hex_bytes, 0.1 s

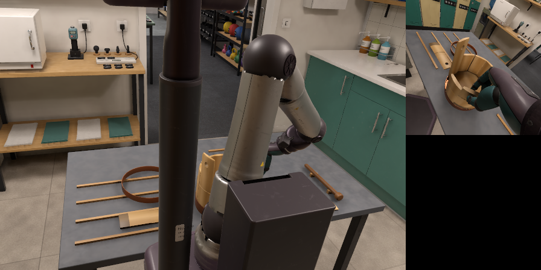R 194 575 827, -19 97 -16, -78 -5 63, 1, tips 15 34 125, 16 58 126, 7 44 65, -10 42 58, -22 41 53. Base. Camera 729, 3 47 88, 100 -7 0

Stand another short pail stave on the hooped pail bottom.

804808814800800800FFF800800800800800800800800800800800800800800800800800800
